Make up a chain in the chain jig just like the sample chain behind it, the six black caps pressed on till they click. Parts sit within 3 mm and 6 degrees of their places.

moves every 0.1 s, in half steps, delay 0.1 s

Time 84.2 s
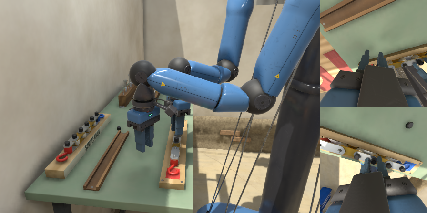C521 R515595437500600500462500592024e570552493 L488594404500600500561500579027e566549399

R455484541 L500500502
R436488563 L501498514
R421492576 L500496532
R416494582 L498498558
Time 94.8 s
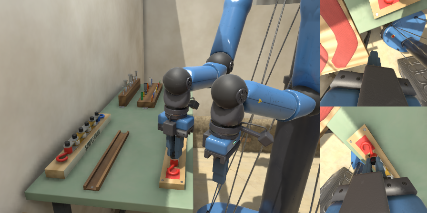C521 R511597399500600500415500553020e555540466 L537594366500600500560500580000e605552404

R500502500
hold
hold
R500496500
R500490500
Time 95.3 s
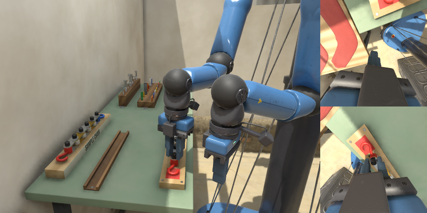C521 R511598399500600500415500553024e555540466 L537594366500600500560500580000e605552404

R502478504
R503470512500502500476
R505474536500506500500
R509482564500508500500 L498498502
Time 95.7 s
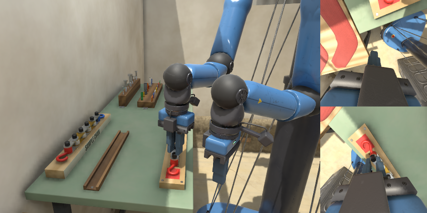C521 R511593400500600500416500554010e556541467 L537594366500600500560500580000e605552404

R513488591500512498500 L491494513
R514494609500514498500 L482490527
R514504613500516500500 L464486551
R514510603502514500500 L447484570
